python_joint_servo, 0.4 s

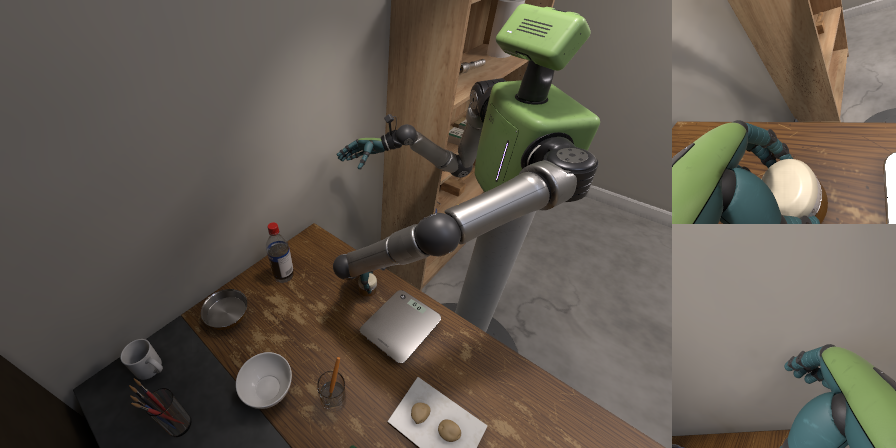R joints -4 18 1 136 1 -66 94, 510 -255 296, 74 50 -44, 54 -84 -4, 96, tips 15 -13 123, 21 106 124, 4 107 126, -13 107 122, -27 103 103. L joints 84 20 -136 65 -18 51 83, 497 105 42, -21 3 -98, 22 97 -2, 52, tips 24 -5 124, 25 -73 124, 5 -72 123, -10 -43 56, -22 -42 51. Camera 621 888 1012, -3 -75 -67, -100 8 -5
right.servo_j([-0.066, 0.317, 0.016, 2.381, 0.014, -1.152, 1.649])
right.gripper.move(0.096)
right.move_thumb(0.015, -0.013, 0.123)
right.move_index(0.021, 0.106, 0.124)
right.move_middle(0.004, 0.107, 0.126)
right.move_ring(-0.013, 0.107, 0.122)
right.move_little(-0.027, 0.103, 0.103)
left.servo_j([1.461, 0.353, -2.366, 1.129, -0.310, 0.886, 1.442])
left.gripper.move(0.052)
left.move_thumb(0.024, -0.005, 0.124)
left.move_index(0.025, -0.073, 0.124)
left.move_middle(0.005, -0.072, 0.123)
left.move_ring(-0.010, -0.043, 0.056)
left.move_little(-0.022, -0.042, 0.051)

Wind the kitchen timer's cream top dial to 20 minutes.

right.move_index(0.021, 0.107, 0.124)
right.move_middle(0.004, 0.107, 0.125)
right.move_little(-0.028, 0.104, 0.102)
left.servo_j([1.462, 0.356, -2.370, 1.133, -0.316, 0.883, 1.441])
left.gripper.move(0.038)
left.move_thumb(0.019, -0.043, 0.118)
left.move_index(0.022, -0.058, 0.121)
left.move_middle(0.005, -0.059, 0.120)
left.move_little(-0.021, -0.041, 0.052)
